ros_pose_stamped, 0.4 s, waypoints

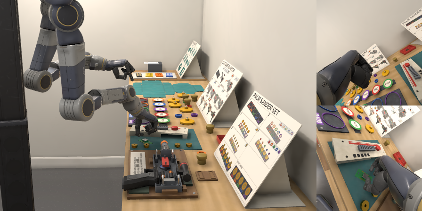R 415 41 17, 0 0 -100, 94 34 0, 12, tips 17 28 107, 17 66 108, 6 43 74, -10 40 67, -21 39 60. L 414 284 220, 62 -17 -77, -74 21 -64, 0, tips 21 -44 80, 17 -47 124, 6 -44 74, -10 -40 66, -22 -39 59. Base. Camera -35 -1524 614, 30 92 -27, 95 -30 1
right_pose: {position: {x: 0.4149, y: 0.0413, z: 0.0172}, orientation: {x: -0.576, y: -0.817, z: -0.001, w: 0.001}}
right_gripper: {position: 0.0116}
right_thumb: {thumb_x: 0.0171, thumb_y: 0.0280, thumb_z: 0.1068}
right_index: {index_x: 0.0173, index_y: 0.0658, index_z: 0.1082}
right_middle: {middle_x: 0.0062, middle_y: 0.0435, middle_z: 0.0744}
right_ring: {ring_x: -0.0102, ring_y: 0.0400, ring_z: 0.0665}
right_little: {little_x: -0.0210, little_y: 0.0393, little_z: 0.0599}
left_pose: {position: {x: 0.4145, y: 0.2837, z: 0.2198}, orientation: {x: -0.566, y: 0.750, z: -0.273, w: 0.207}}
left_gripper: {position: 0.0000}
left_thumb: {thumb_x: 0.0213, thumb_y: -0.0441, thumb_z: 0.0802}
left_index: {index_x: 0.0173, index_y: -0.0469, index_z: 0.1242}
left_middle: {middle_x: 0.0060, middle_y: -0.0437, middle_z: 0.0743}
left_ring: {ring_x: -0.0098, ring_y: -0.0401, ring_z: 0.0659}
left_little: {little_x: -0.0224, little_y: -0.0386, little_z: 0.0595}
base: {forward: 0.0000, left: 0.0000, turn_left: 0.000}

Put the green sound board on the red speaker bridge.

right_pose: {position: {x: 0.4161, y: 0.0402, z: -0.0029}, orientation: {x: -0.577, y: -0.817, z: 0.000, w: 0.001}}
right_gripper: {position: 0.0124}
right_index: {index_x: 0.0169, index_y: 0.0659, index_z: 0.1082}
right_middle: {middle_x: 0.0061, middle_y: 0.0435, middle_z: 0.0746}
right_ring: {ring_x: -0.0102, ring_y: 0.0400, ring_z: 0.0667}
right_little: {little_x: -0.0206, little_y: 0.0394, little_z: 0.0601}
left_pose: {position: {x: 0.4146, y: 0.2830, z: 0.2196}, orientation: {x: -0.566, y: 0.750, z: -0.273, w: 0.207}}
left_thumb: {thumb_x: 0.0209, thumb_y: -0.0443, thumb_z: 0.0808}
left_index: {index_x: 0.0176, index_y: -0.0472, index_z: 0.1246}
left_middle: {middle_x: 0.0057, middle_y: -0.0437, middle_z: 0.0755}
left_ring: {ring_x: -0.0098, ring_y: -0.0401, ring_z: 0.0658}
left_little: {little_x: -0.0224, little_y: -0.0387, little_z: 0.0597}
